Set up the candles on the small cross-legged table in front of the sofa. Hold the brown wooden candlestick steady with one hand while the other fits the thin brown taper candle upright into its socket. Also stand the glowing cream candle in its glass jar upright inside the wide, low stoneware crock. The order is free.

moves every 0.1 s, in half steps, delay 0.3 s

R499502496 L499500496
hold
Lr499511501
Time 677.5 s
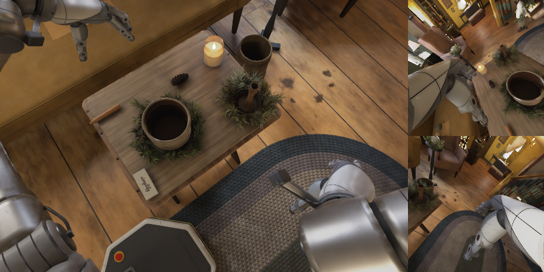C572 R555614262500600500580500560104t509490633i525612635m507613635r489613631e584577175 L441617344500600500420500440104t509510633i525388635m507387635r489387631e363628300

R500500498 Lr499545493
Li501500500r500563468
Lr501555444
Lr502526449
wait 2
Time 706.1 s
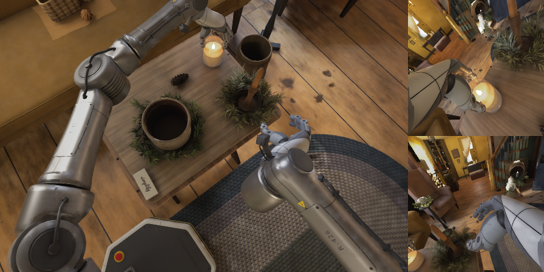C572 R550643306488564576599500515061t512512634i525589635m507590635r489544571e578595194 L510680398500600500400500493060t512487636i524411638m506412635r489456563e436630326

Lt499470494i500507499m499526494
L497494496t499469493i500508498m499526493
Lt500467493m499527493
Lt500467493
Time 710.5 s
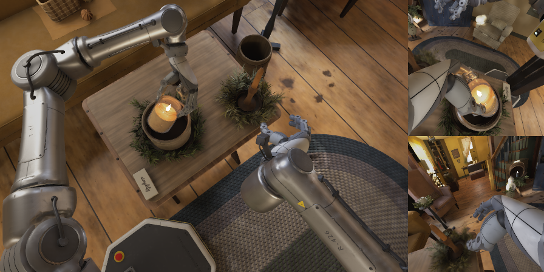C572 R550643306488564576599500515061t512512634i525589635m507590635r489544571e578595194 L475661326450568446415475547059t512490634i525414637m508414634r489453561e405624323

Lt498465494
L500500498t498465494
Lt498465494
Lt497465494
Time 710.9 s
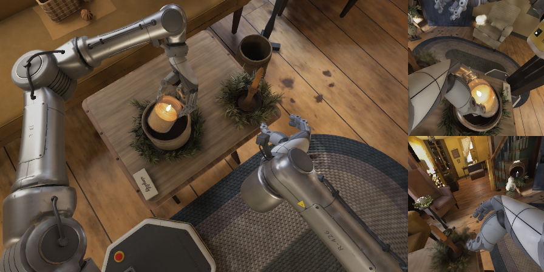C572 R550643306488564576599500515061t512512634i525589635m507590635r489544571e578595194 L476661326450568446415475547059t512490634i525414637m507415634r489453561e405624323

Lt497465494
L500502498494498503500t497465494
L500506498487494507500t497465494
L500510498483492507500t497465494
L500510498483494507500t497465494
L500510498483494507500t497465494
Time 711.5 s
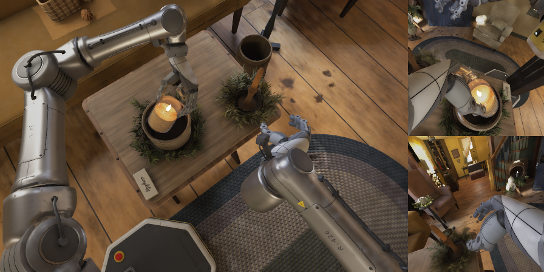C572 R550643306488564576599500515061t512512634i525589635m507590635r489544571e578595194 L476661326450567445415475547059t512490634i525414637m507415634r489453561e405624323

L498508498485492507500t497465494
L498508498491494504500t497465494
L500510498t497465494
L502510498t497465494
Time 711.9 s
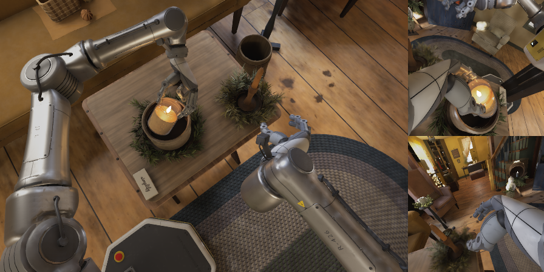C572 R550643306488564576599500515061t512512634i525589635m507590635r489544571e578595194 L475663326450557435414476546059t512490634i525414637m507415634r489453561e408628324

L499510496t497465494
L497508496507500495500t497465494
L495504495516500487500t497465494
L494500491521502482500t497465494
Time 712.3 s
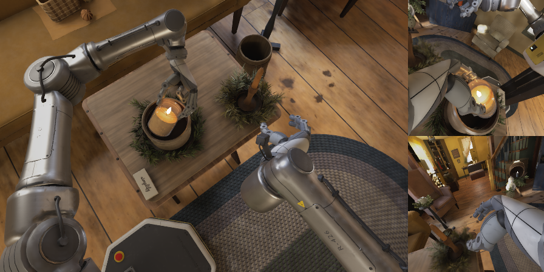C572 R550643306488564576599500515061t512512634i525589635m507590635r489544571e578595194 L476665326451553431413477544059t512490634i525414637m507415634r489453561e408630323

L492500487521502480500t497465494
L492500489521500480500t497465494
L492504491519498482500t497465494e461472489
L492504491517500484500t497465494e463470489
